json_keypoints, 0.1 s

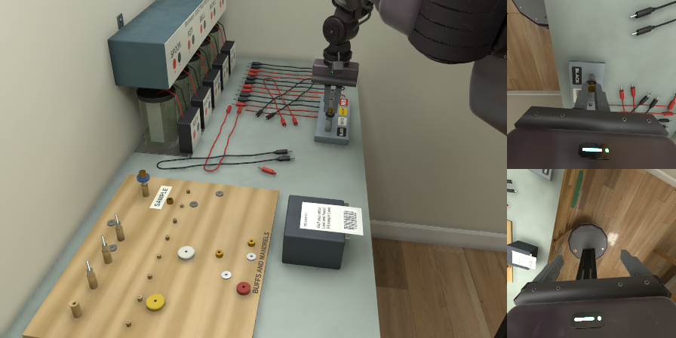R 300 -68 322, 0 0 -100, 0 -100 0, 110. L 564 113 92, 0 0 -100, 51 86 0, 12. Base. Camera -377 631 635, 78 -25 -58, -30 -95 1
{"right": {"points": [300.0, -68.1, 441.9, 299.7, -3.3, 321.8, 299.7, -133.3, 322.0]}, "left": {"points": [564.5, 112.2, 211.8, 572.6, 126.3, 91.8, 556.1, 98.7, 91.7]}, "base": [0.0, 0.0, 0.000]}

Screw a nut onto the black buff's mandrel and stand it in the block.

{"right": {"points": [300.1, -68.3, 442.5, 300.0, -3.4, 322.5, 300.0, -133.4, 322.6]}, "left": {"points": [563.7, 112.1, 209.0, 572.0, 117.2, 89.0, 554.8, 107.0, 89.0]}}
